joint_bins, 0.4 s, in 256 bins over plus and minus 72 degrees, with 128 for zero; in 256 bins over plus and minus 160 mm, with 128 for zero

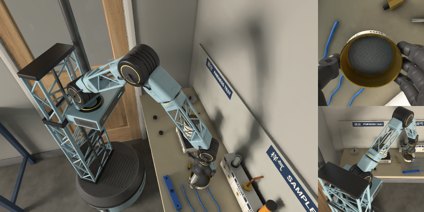R joints 18 49 7 96 -9 35 -67, 749 -163 74, 0 0 -100, 49 87 0, 97, tips 0 -61 176, 30 52 178, 0 59 178, -30 51 178. Torso joints 569. Base. Camera 689 -664 1093, -21 67 -71, 96 28 -2

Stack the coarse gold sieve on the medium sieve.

125 114 128 132 132 138 129 138 128 128 128 128 128 128 128 128 128 128 128 128 128 128 128 128
